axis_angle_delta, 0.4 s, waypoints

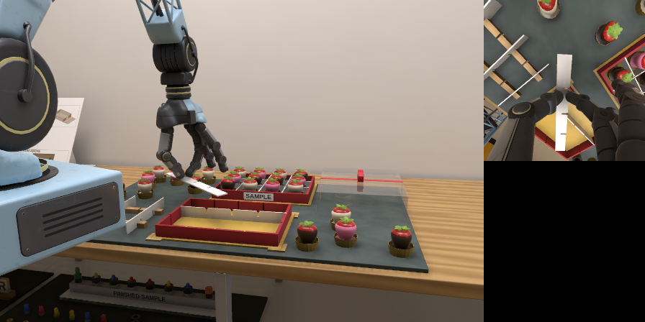R 576 127 115, 4 -1 -100, 93 -37 4, 3, tips 0 -14 176, 30 95 177, 0 12 178, -30 95 176. Camera -206 -567 353, 81 54 -21, 55 -83 -2

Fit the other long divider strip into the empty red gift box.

position: -0.3 -7.7 -0.9; rotation: -0.02 0.00 -1.00 24.2; gripper: 0.0; thumb: 0.0 0.8 -0.3; index: 0.0 0.1 -0.1; middle: 0.0 -1.3 -0.5; ring: 0.0 0.0 0.0
